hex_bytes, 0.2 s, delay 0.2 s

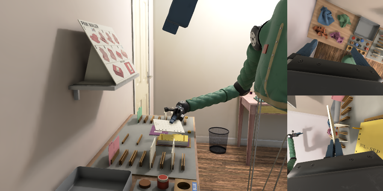R 156 434 1287, -45 20 -87, -24 91 34, 4. L 38 -32 286, -36 93 1, 5 0 100, 110. Base. Camera 573, 0 21 98, 100 1 0

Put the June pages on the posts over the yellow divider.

7A885B72F7E7937939FFF800800800800800800000800800800
